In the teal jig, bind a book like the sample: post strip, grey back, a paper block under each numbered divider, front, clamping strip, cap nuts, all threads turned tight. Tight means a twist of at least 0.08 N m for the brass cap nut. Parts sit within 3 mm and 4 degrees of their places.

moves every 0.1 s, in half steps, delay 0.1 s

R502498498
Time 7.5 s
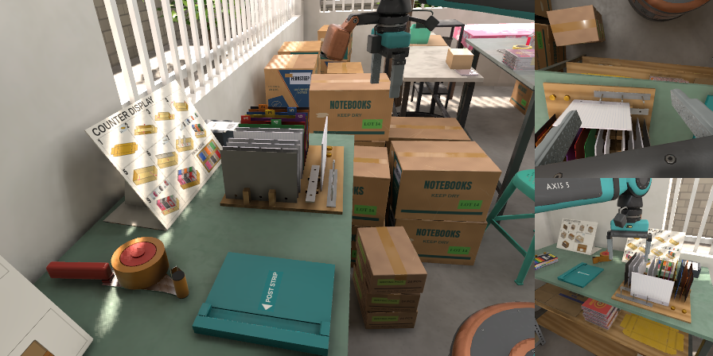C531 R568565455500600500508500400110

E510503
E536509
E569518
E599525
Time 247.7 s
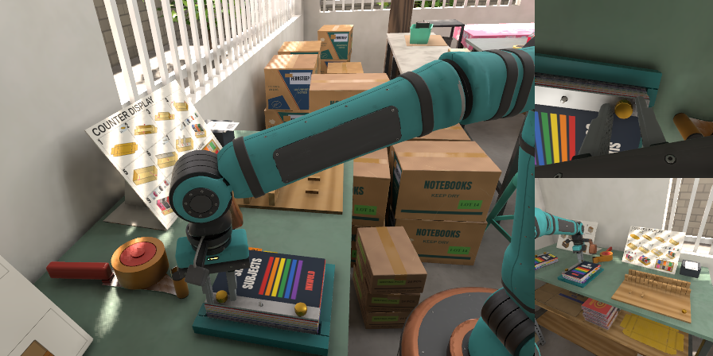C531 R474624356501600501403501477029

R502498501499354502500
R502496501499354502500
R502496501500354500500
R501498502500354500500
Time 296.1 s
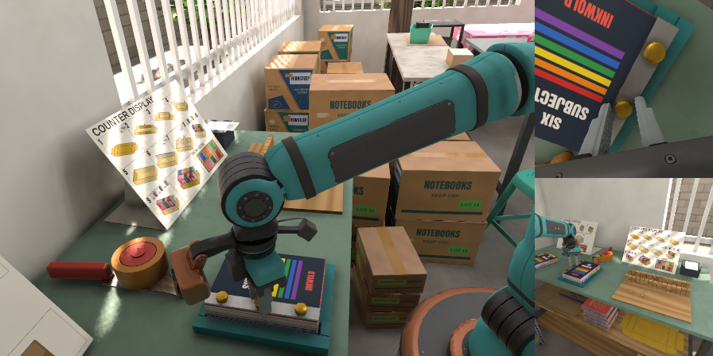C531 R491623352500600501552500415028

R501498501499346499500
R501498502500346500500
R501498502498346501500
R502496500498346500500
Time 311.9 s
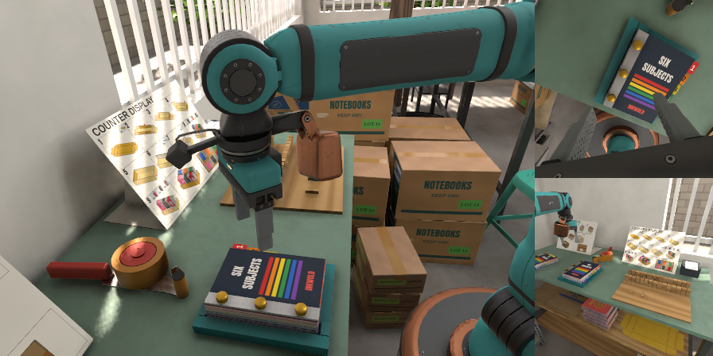C531 R491583352501600500457500590070

hold
hold
hold
hold
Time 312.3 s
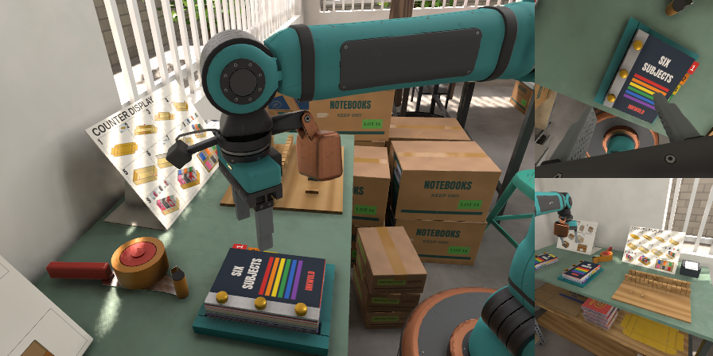C531 R491583352501600500457500590070

hold
hold
hold
hold
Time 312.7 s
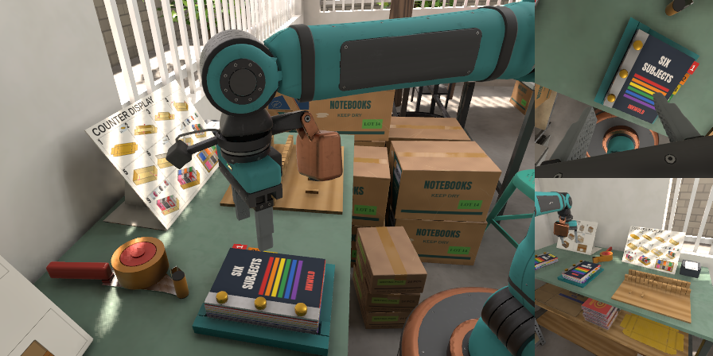C531 R491583352501600500457500590070

done
